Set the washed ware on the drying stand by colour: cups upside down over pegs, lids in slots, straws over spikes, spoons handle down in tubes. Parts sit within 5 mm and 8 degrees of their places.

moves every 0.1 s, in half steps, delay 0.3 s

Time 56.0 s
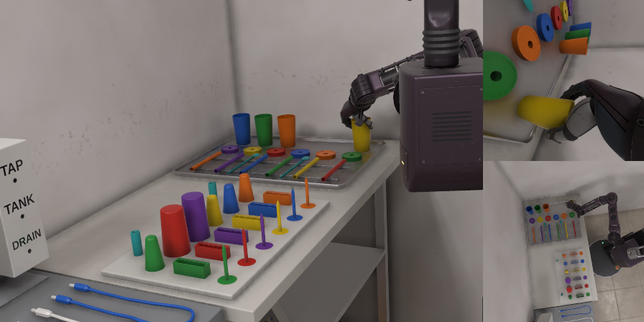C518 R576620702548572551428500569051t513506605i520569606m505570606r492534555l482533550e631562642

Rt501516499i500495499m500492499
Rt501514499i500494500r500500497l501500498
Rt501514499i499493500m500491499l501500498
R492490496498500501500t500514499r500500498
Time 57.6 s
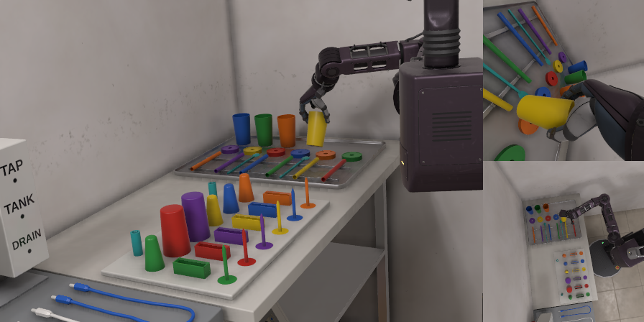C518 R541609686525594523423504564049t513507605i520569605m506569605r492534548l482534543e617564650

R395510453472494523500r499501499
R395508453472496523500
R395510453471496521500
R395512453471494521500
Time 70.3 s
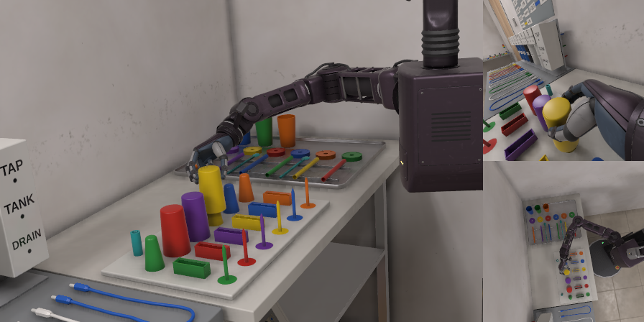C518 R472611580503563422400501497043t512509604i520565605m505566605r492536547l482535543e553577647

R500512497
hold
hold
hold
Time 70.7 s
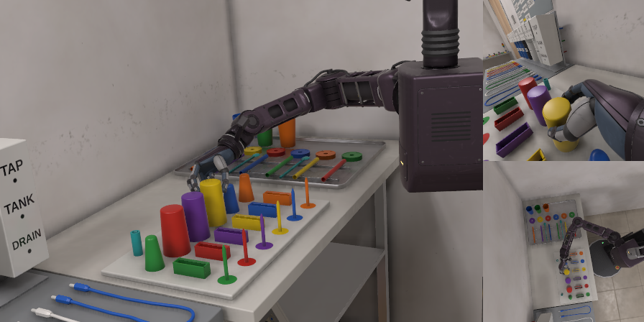C518 R472618580503563422400501497043t512509604i520565605m505566605r492536547l482535543e552581646

R502498499500502500500t501508500i500496500m500496499
Rt499500500i500499500m500499500
Rt500498500i500502500m500502500
R500496497t500496500i500504500m500505500
R502478503503500500500t501491500i500512500m500512500r500500501l500500501
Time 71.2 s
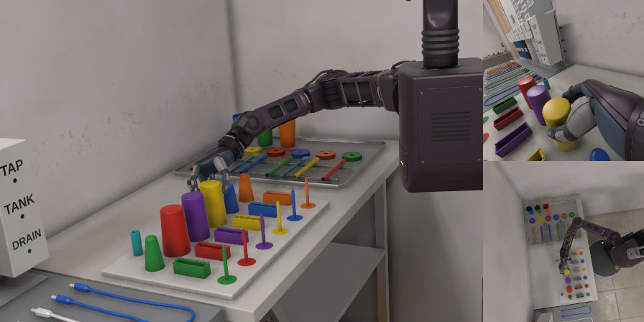C518 R472618580502563422400501498044t512509604i520565605m505566605r492536547l482535543e552581646

R505458514506500498500t500488500i500515500m500515500r500498503l501498502
R515444541514504495500t500492500i500512500r500498505l501498504
R526444568523508491500r500499503l500499503
R532454591530510487500r500500502
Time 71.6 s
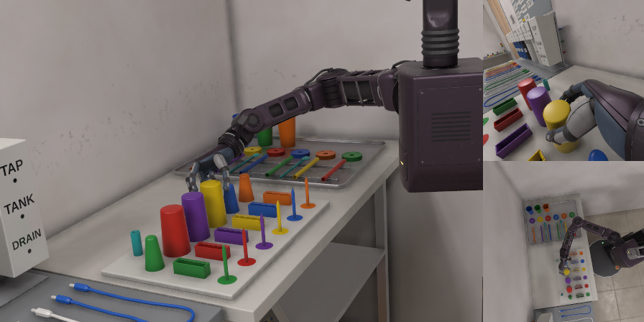C518 R472614581502564423400501498065t512499605i520577606m505577606r492535548l482534544e553579647

R537468600534512485500r500500502l500500503
R537480607535512484500e548470514
R537488607535512484500r500500502e541474512
R536496603534512485500r500500502l500500501
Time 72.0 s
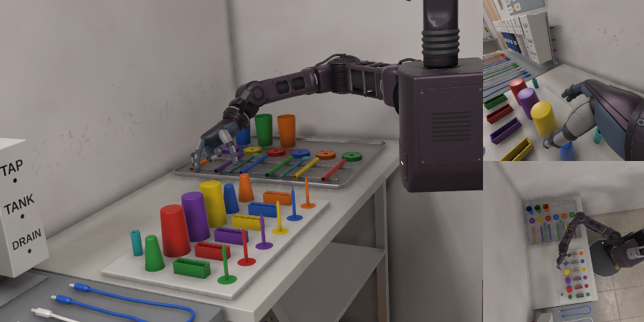C518 R478606598503577436400508505074t512496604i520582606m505583606r492534552l482533547e562571651

R534502592532510486500l500500501
R526506573524508489500
R517508550517506492500r500500501
R509506526509502496500
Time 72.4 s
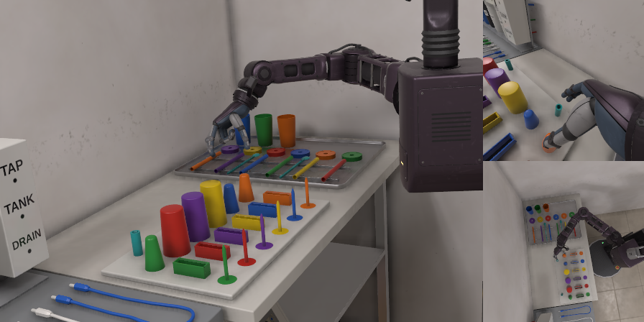C518 R485605620507589454403516516074t512496604i520582606m505583606r492534555l482533549e570568653

hold
R500500497502500499500
hold
hold
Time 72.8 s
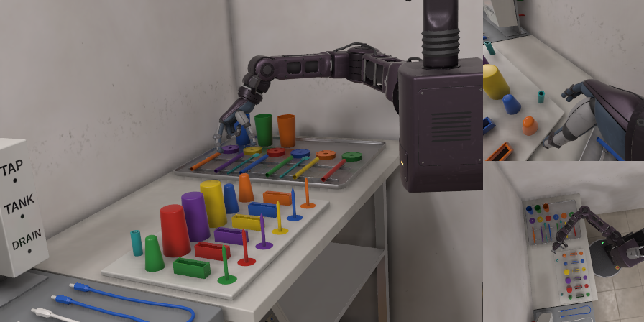C518 R487606627509592461404518520074t512496604i520582606m505583606r492534555l482533550e572568654

B498496503
B494486512
B488472525
B483461535
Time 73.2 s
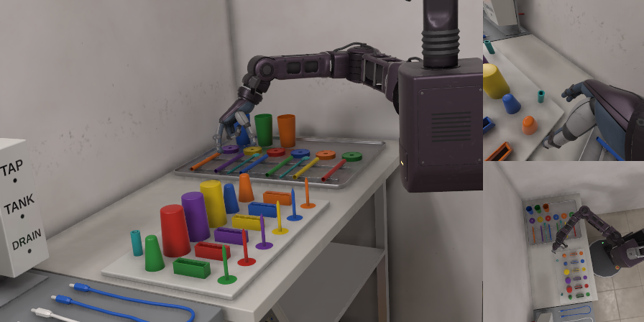C518 R487606627509592461404518520074t512496604i520582606m505583606r492534555l482533550e571568654

B480455540
B481456539
R499498496 B484462533
B488474523
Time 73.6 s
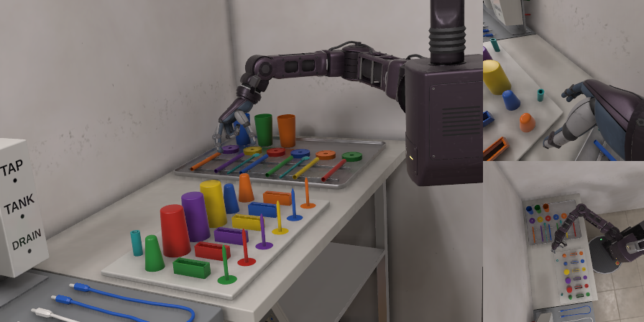C518 R487606629512592462402518512074t512496604i520582606m505583606r492534555l482533550e570568662

B494488511
B495492509
B488483518
B479470530
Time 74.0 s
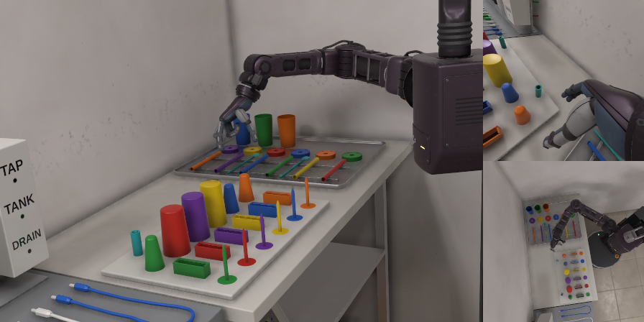C518 R488607634516592463402518503074t512496604i520582606m505583606r492534555l482533550e566568674

B473460539
B471457542
B474461538
B481471529
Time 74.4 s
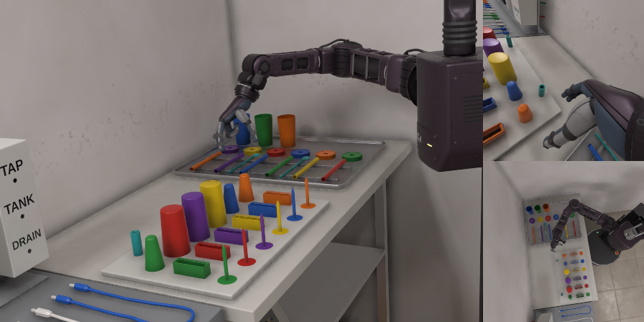C518 R489606633518592465402518497074t512496604i520582606m505583606r492534555l482533550e565568679

B489484517
hold
hold
hold
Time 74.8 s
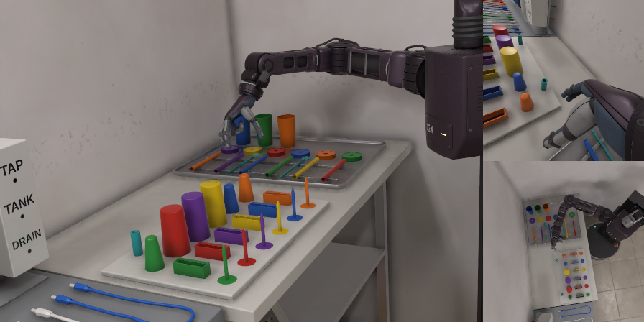C518 R492606637522592466403518486074t512496604i520582606m505583606r492534555l482533550e562568690

hold
hold
hold
hold
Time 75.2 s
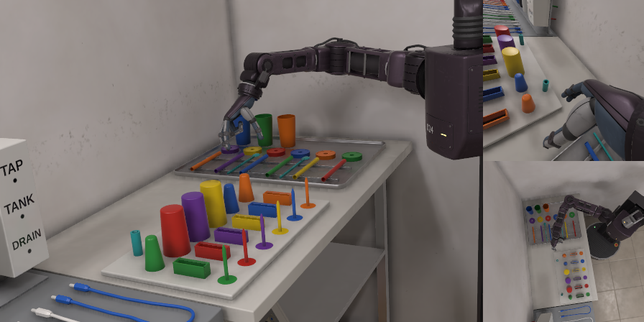C518 R492606636522592467403518486074t512496604i520582606m505583606r492534555l482533550e562568690

hold
R500492520507502500500
R501486544516506498500
R499480573526508498500
R500480590532510499500
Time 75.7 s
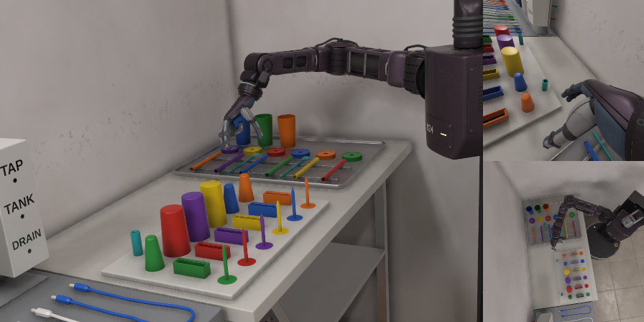C518 R492606636522592467403518486074t512496604i520582606m505583606r492534555l482533550e562568690

R499480606536512498500
R498484611539512499500
R497488614540512497500
R498492611540514497500e510488503
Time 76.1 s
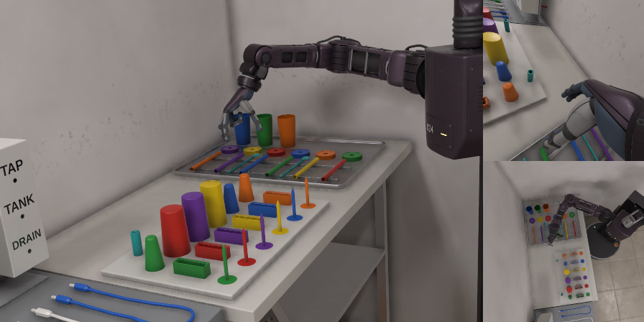C518 R491603652521596482402520496074t512496604i520582606m505583606r492534555l482533550e565566692

R498496611540514497500e510482503
R497500614540512497500e510484503
R499504616540512497500e504494502
R497506614540512497500
